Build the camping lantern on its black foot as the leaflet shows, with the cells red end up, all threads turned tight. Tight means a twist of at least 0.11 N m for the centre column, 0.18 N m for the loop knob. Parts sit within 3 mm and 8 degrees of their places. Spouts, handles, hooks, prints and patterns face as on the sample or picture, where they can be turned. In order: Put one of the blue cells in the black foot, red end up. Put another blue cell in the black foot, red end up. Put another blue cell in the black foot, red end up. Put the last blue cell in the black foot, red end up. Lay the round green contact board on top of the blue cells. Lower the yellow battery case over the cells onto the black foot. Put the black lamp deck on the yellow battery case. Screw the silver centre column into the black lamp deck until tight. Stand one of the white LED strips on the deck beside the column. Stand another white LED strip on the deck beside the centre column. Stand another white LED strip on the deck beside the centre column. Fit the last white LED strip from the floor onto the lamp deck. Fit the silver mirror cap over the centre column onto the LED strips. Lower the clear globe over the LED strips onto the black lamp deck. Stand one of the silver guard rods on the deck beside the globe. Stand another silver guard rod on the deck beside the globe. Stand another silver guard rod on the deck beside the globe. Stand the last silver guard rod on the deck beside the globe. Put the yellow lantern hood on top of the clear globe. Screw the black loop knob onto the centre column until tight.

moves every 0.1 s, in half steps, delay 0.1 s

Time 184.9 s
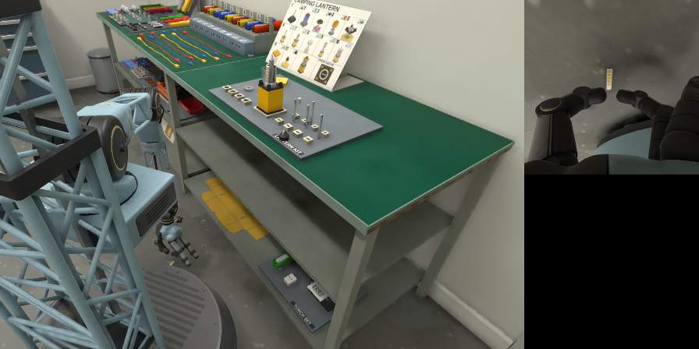C537 R396807499498598479590493457015t500480658i530624658m500518660r470625657e397625507

R500548498
R502544500504500500500e511542489
R500534502e509532491
R500522500e505520494
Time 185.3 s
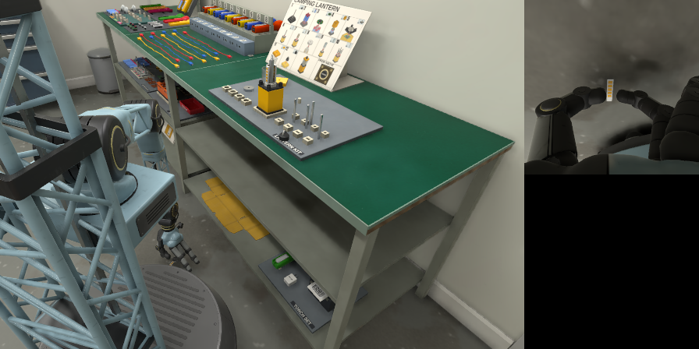C537 R396817499498598481590493457015t500480658i530624658m500518660r470625657e398634504

R500512502e501512494
R502514498e501512494
R500512500e501512494
R500512500e500512496
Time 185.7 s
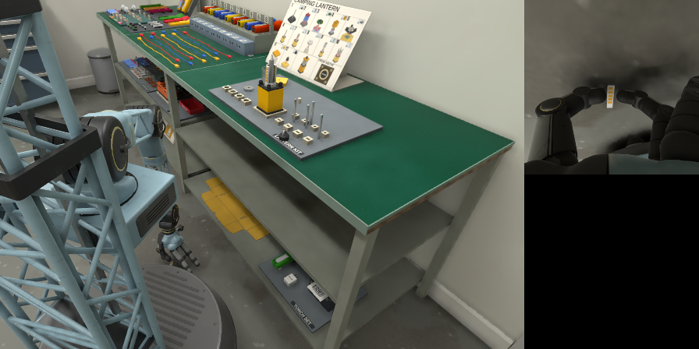C537 R396820499498598481590493457015t500480658i530624658m500518660r470625657e398637503

R500506500e500506498
Re500502500
hold
R500500500
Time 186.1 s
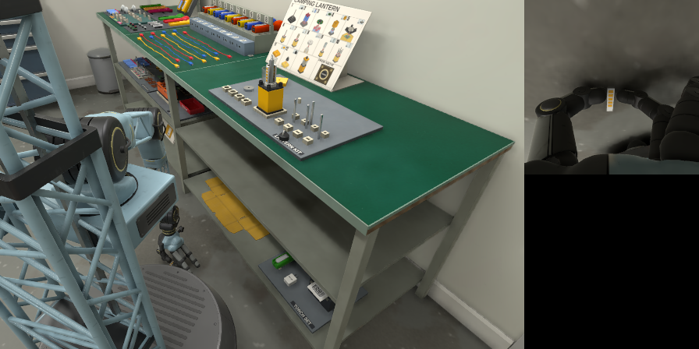C537 R396821499498598482590494457015t500480658i530624658m500518660r470625657e398638503

Rt500502500m500499501
Rt500505500m500496501
hold
Rt500504500m500495500
Rt500504500m500494500
Rt500504500m500494500
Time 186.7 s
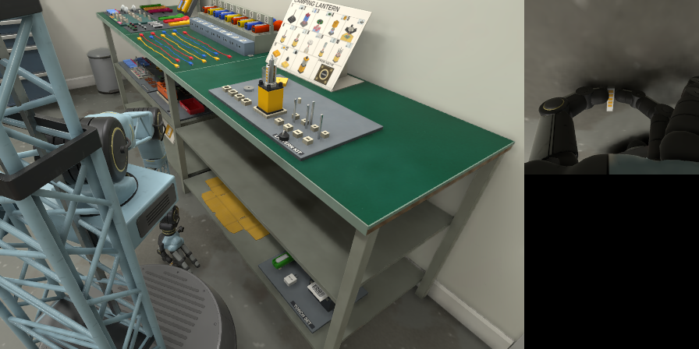C537 R396821499498598482590494457006t500484658i530624658m500514661r470625657e398638503

Rt500499500m500499500
Rt500501498i500499500m500496497r500498502
Rt500502497i500495504m500494495r500493506
Ri500493506m500495497
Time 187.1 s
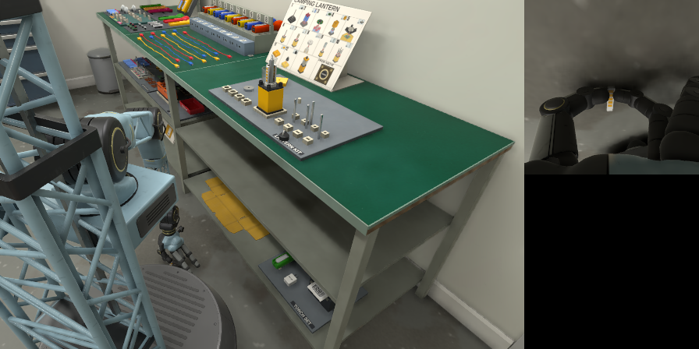C537 R396821499498598482590494457004t500484658i530620661m500512660r470623658e398638503

Rt500504498i500494505m500495497r500492506
Ri500496503m500495498r500492506
Ri500497502r500492506
Ri500497502r500492505
